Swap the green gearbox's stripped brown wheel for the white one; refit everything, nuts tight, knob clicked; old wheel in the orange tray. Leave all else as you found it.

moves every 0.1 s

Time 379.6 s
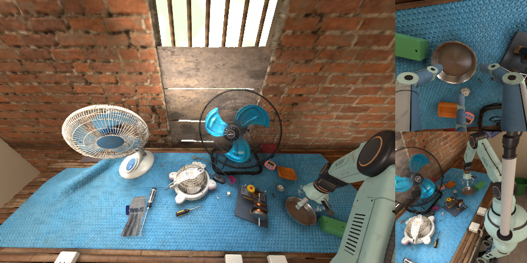C537 R636677336500600500422500562080t500452647i542524646m458523647e599549296

R454488519500507501500
R454488519500507501500
R454489519500507501500
R454489520500507500500
R454489519500507500500
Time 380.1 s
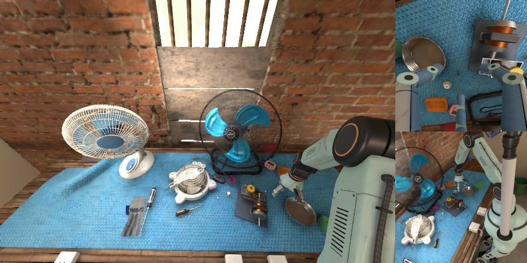C537 R611670347501600500431500572080t500452647i542524646m458523647e583542299

R453488520500507501500
R454489519500507501500
R454489519500507501500
R454493519500507501500
R461507516500505500500
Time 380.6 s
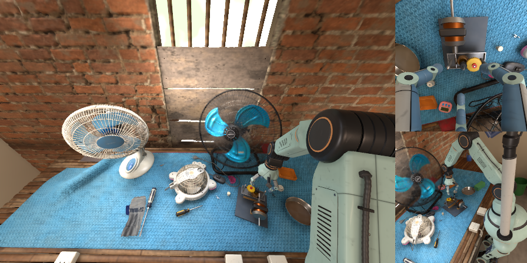C537 R586666357500600500441500581080t500452647i542524646m458523647e569539301

R469520513500504500500
R482523508500503501500
R493519503
R499511500
hold
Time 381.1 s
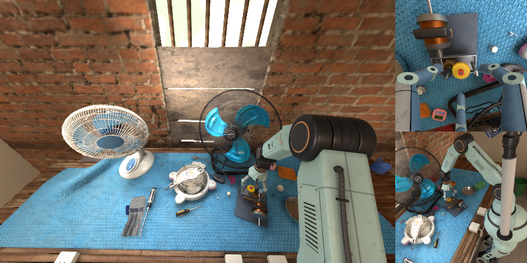C537 R579675360500600500444500583080t500452647i542524646m458523647e566545308

hold
hold
R500508500t500509494i490494491m511494490
R500516500t500512490
R500520500t500512489i489494488m511494487
R500520500t500505494i495498494m504498494
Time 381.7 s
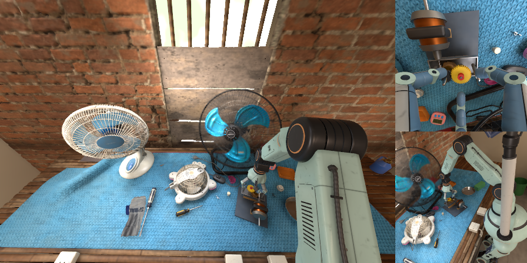C537 R579679360500600500444500583058t500462640i532518639m469518639e566549310

R500517500t500502498i497498496m502499496
R500514500i499499498
R500508500t500501499
Rt500502496
Rt500502500i497498499m504498498
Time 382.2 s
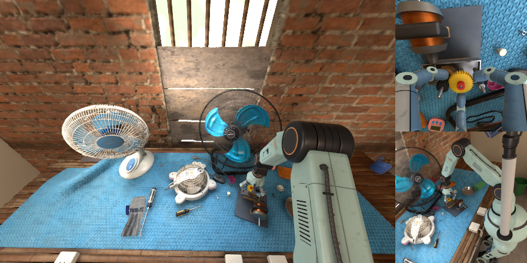C537 R579686360500600500444500583049t500467634i528516633m472516633e567553313

R500500500t500500501i500501500m500500499
Rt500504499i496498500m505498500
Ri496498501m504498501
Rt500504498i496497500
Rt500502499i496497500m504497500
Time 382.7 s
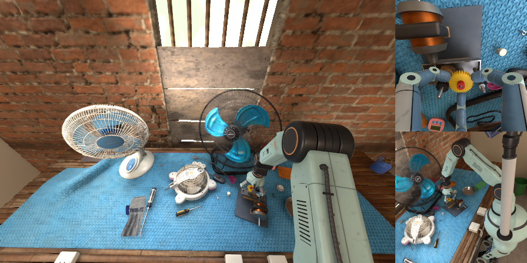C537 R579686360500600500444500583040t500471633i524514633m476514633e567553313

Rt500503499i498499499m502499499
Rt500506498i495497497m505497497
Rt500508497i491495495m508495495
Rt500508496i490495494m510494494
Rt500507497
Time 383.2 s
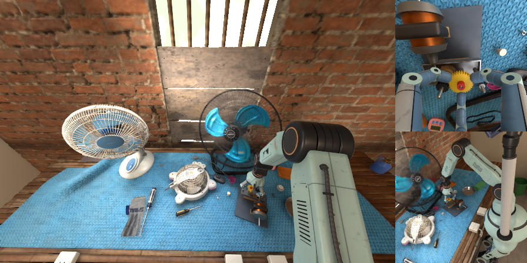C537 R579686360500600500444500583037t500473632i523513632m478513632e567553313

Ri491495495
hold
hold
R500490500
R500480500
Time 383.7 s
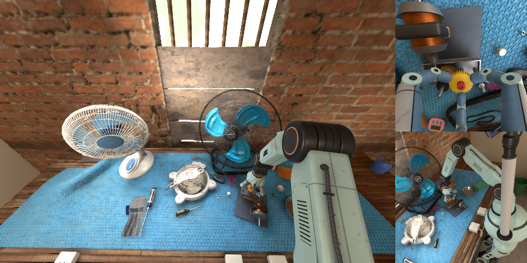C537 R579686360500600500444500583037t500473633i522513632m478513632e567552312

R500475500
R499474500
R490473496
R479477490
R466491484
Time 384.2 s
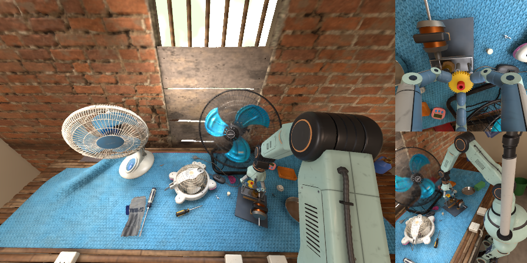C537 R575672359500600500444500583037t500473633i523513632m478513632e563541305

R457507480
R453514479500500500500
R452515478
R453517478
R455521479
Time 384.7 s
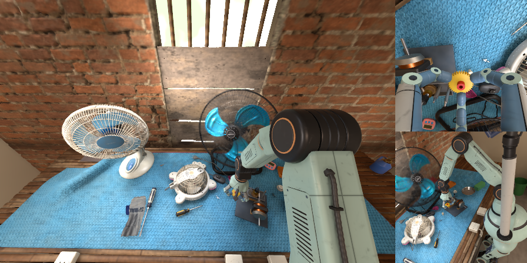C537 R549678346501600501444500583037t500473633i523513632m478513632e550540304

R460530481
R468538485
R478547489
R488550494
R495545497t500507496m508495496
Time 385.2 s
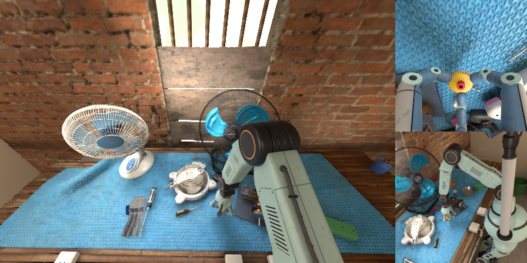C537 R534700339500600500444500583037t500473633i523513632m478513632e539555315

R498535499
R500523500
R500514499
R500505500
hold
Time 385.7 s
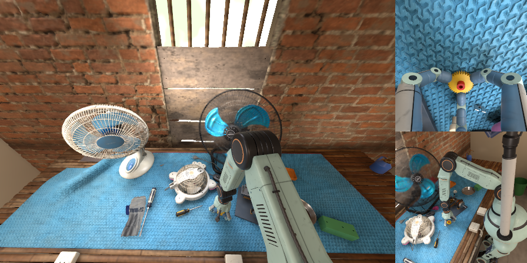C537 R533711339500600500444500583037t500473632i522513632m478513632e538565320

hold
Rt500504498i495498498m504497498
Rt500499500i499500500m501500500
Rt500498500i502501500m498501500
Rt500496500i504502500m497502500
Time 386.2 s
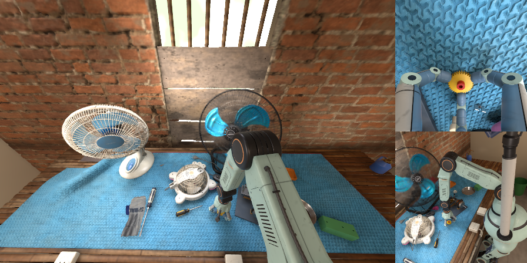C537 R533711339500600500444500583039t500472632i523514632m477514632e538565320

Rt500496500m497502500
hold
Rt500499500m498501500
hold
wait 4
R500489500
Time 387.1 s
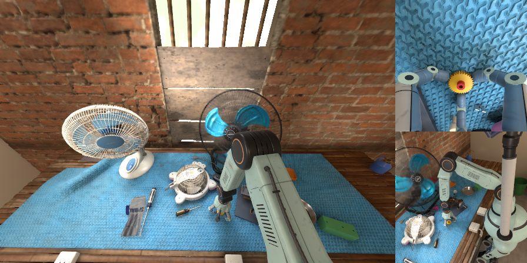C537 R533711339500600500444500583047t500468632i527516632m473516632e538565320

R500478500
R500468500i501500500
R501460500
R504454501
R509452501500499500500
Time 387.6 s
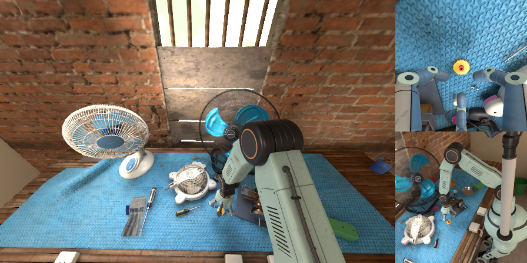C537 R534692339500600501444499583047t500468632i527516632m473516632e540549311

R520457502499498500500
R532464503499497500500
R542477505499495500500
R549488508500495499500
R550493512500495499500
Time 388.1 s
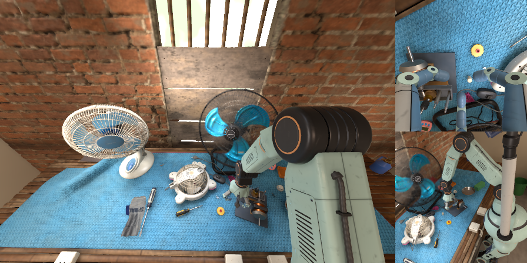C537 R553676341500600501438499579047t500468632i528516632m473516632e552537301

R549494516500495499500
R548494520500495499500
R546494523500495500500
R544494524500495500500
R538496523500495499500
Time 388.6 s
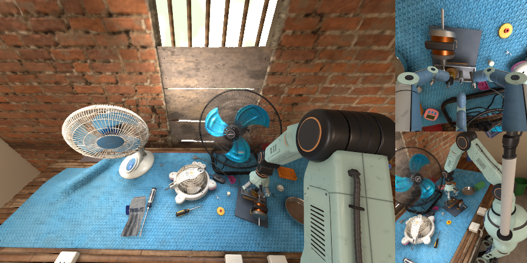C537 R578672352499600500431499572047t500468632i528516632m473516632e566540303

R526504517
R514510510500498499500
R505508503
hold
hold
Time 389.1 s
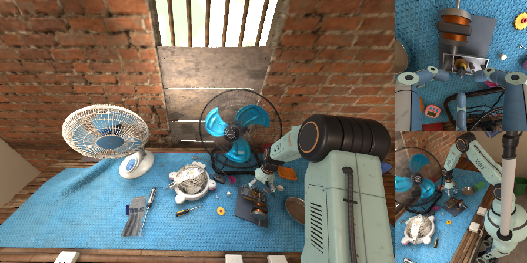C537 R586675357500600500428500569047t500468632i528516632m473516632e570545306

hold
R500508501t500505500i496498500m504497500
R500516501t500509500
R500519500
R499519499i496498500m504498500
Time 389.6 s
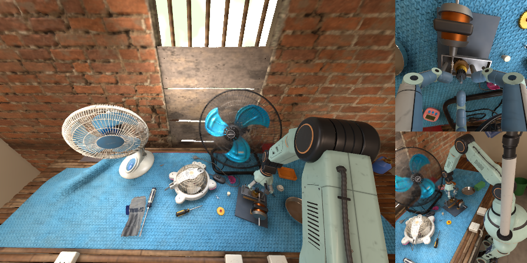C537 R586679357500600500428500569038t500474632i525514632m476514632e570548309

R499517500i496498500m504498500
R500514500i496498500
R500508500t500500499i498499499m502499499
Rt500501500i499499500m501499500
Rt500501499i497498499m503498499
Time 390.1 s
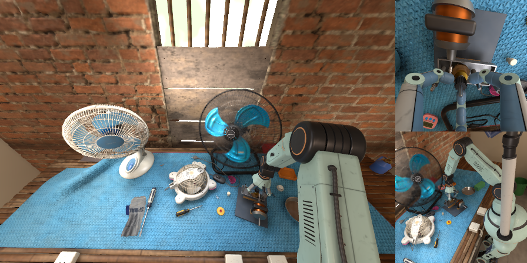C537 R586686357500600500428500569029t500478632i520511632m481511632e571552312

Rt500499501i501500501m499500501
Rt500501499i497498499m503498499
Rt500504501i497498501m503498501
hold
Rt500504501i497498501m503498501
Rt500504500i496498500m504498500
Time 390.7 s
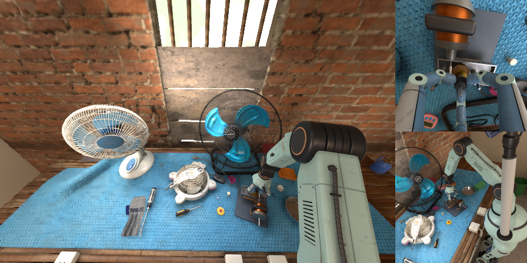C537 R586686357500600500428500569021t500482633i516509633m484509633e571552312

Rt500504500i496498500m504498500
Rt500504500i495498500m505498500
Rt500500499i499500499m501500499
Rt500501498i497498497m503498497
Rt500504497i494496495m506496495
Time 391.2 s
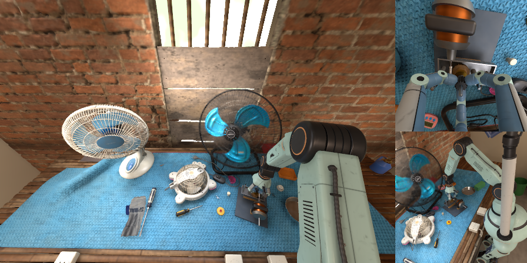C537 R586686357500600500428500569016t500484633i514508633m487508633e571552312

Rt500505497i493496495m507496495
hold
hold
R500489500
R500479500
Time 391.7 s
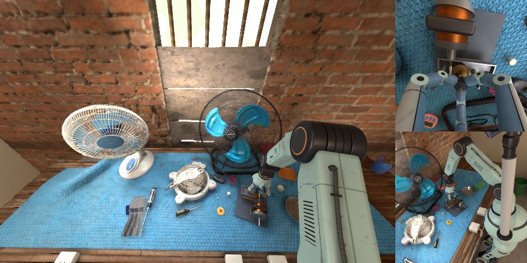C537 R586684357500600500428500569014t500484632i513507632m487507632e571551310

R500474500
R499473499
R491473497
R480476494
R466491489
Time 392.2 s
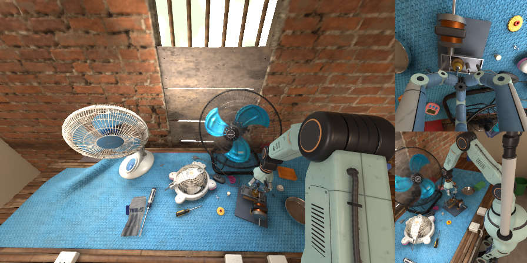C537 R582670356500600500428500569014t500485632i513507632m487507632e567541303

R456506486
R452513484
R452514484
R452514484
R452514484
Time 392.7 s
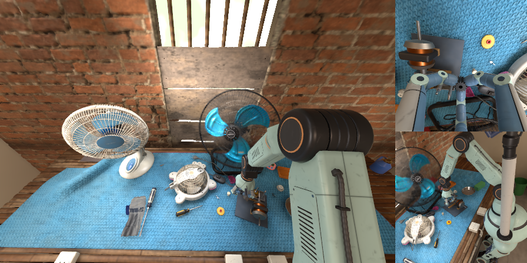C537 R556676347501600500428500569014t500485632i513507632m487507632e554539304

R452514484
R452514483i495496497
R452514483
R452516484
R455522485
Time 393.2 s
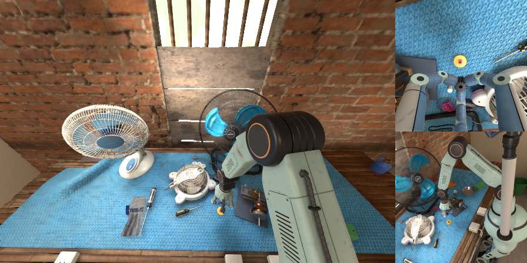C537 R530684338501600500428500569014t500485632i513507632m487507632e538543305

R459529486
R467537489
R477542492
R488539495
R495533498
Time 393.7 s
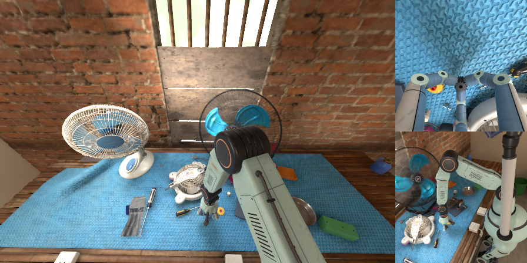C537 R514704333501600500428501569014t500485632i513507632m487507632e525558313

R498522499
R500513499
R500505500
hold
hold
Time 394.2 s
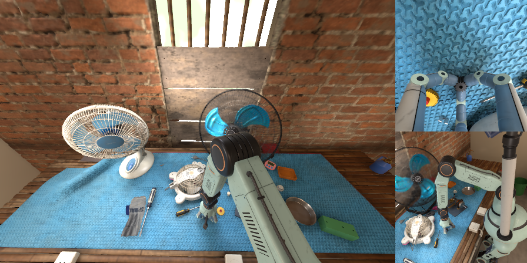C537 R513711333500600500428500569014t500485632i513507632m487507632e523564316

Rt500502499i497498499m503498499
Rt500500499i499500500m501500500
Rt500498500i502501500m498501500
Rt500496500i504502500m496502500
Rt500494501i506503500m494503500
Ri505503500m495503500
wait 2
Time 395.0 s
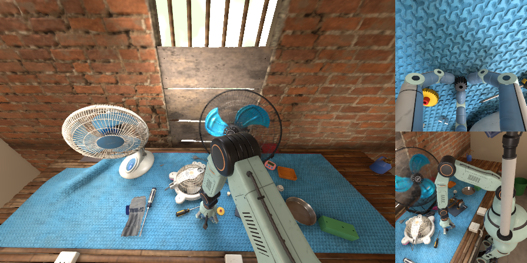C537 R514711333500600500428500569027t500478633i519510632m482510632e523564316

hold
R500499500
hold
Rm500500501
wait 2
R500490500t500497500i502502501m498502500
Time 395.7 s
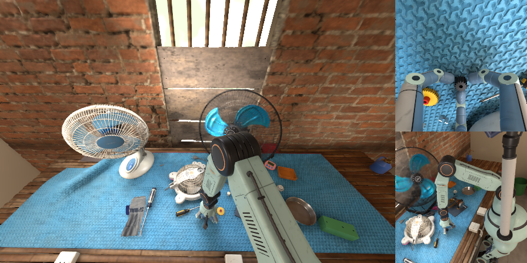C537 R514710333500600500428500569029t500477633i520511632m481511633e523564316

R500479501
R503468501
R507461502i501501500
R515457505m499500500
R525458509
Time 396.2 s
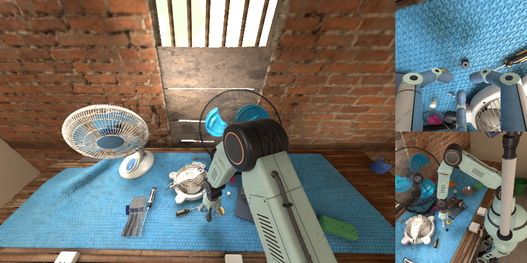C537 R519690335500600500428500569035t500474633i522513633m478513633e529549308

R536465512
R543474515
R548482516
R549486517
R549488517
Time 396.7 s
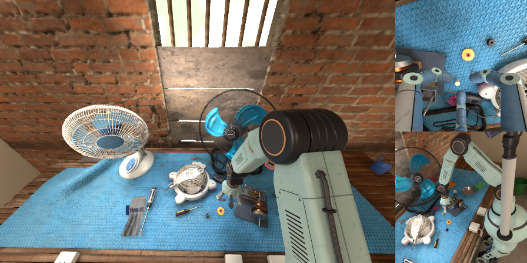C537 R543678343499600500428500569035t500474633i522513633m478513633e545539303

R550488517
R550488516
R549488516
R549488517
R549489516
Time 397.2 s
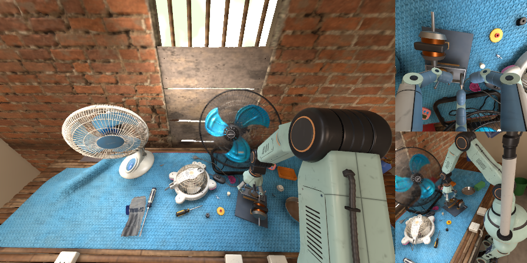C537 R571671352499600500428500569035t500474633i522513633m478513633e560539302

R547494515
R543501514
R527510509
R512515504
R503511501
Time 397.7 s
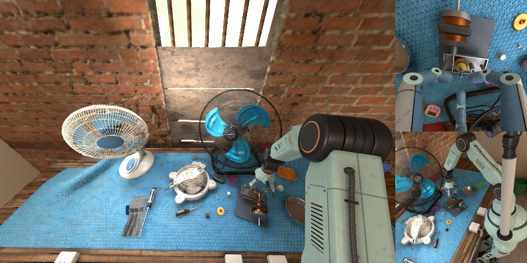C537 R586674357500600500428500569035t500474633i522513633m478513633e570544306

R500504501
hold
hold
R500508499
R500516499
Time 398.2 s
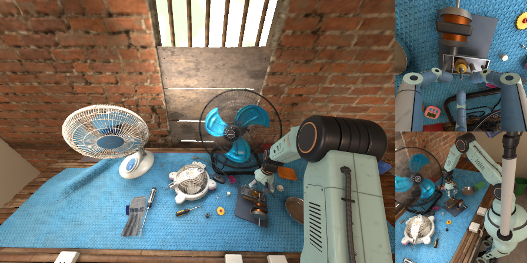C537 R586677357500600500428500569035t500474633i522513633m478513633e570546307

R500520500
R499520500
R499521500
R500521500
R500518500
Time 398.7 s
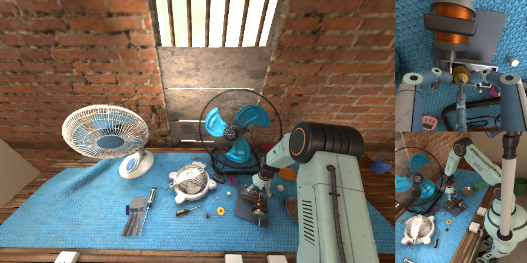C537 R586688357500600500428500569035t500474633i522513633m478513633e571553312

R500514500
R499509500
R500503500
hold
hold
Rt500506500i496497500m505497500
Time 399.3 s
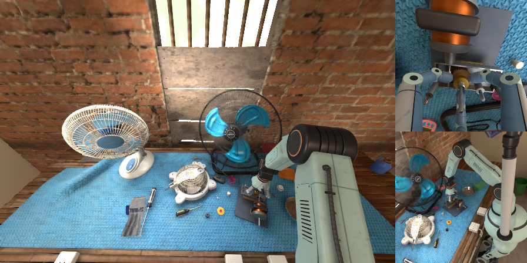C537 R586692357500600500428500569035t500474633i522513633m478513633e572556314

hold
Ri496497500
Rt500503500i495497500m505497500
Rt500503500i495497500m501500500
Rt500500499i498499498m503499498
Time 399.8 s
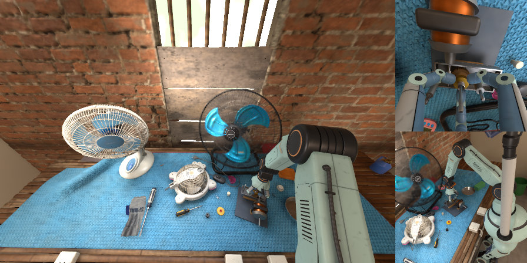C537 R586691357500600500428500569024t500480633i517510634m483510634e572556314

Rt500502497i495497495m506497495
Rt500503497i494496495m507496495
hold
Ri495497497
hold
hold
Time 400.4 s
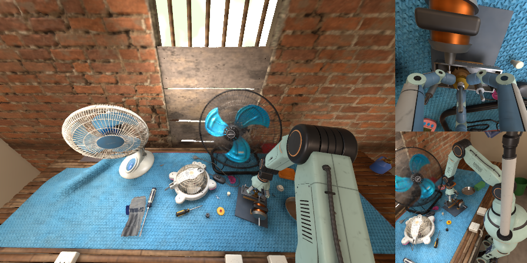C537 R586692357500600500428500569022t500480632i516509632m484510632e572556314

R500490500m505496497
R500481500
R500476500
R500475500
R500474500
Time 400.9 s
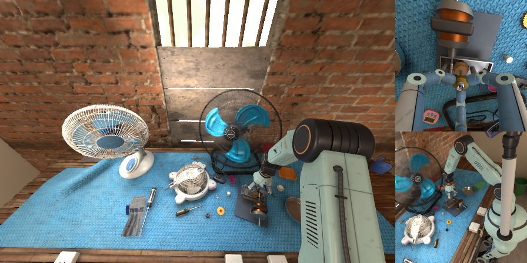C537 R586681357500600500428500569022t500480632i516509632m483509632e571549310

R501475498m506496497
R507474492
R514476483t500504498i494496497
R522491471m506496496
R528507463500500501500t500504497
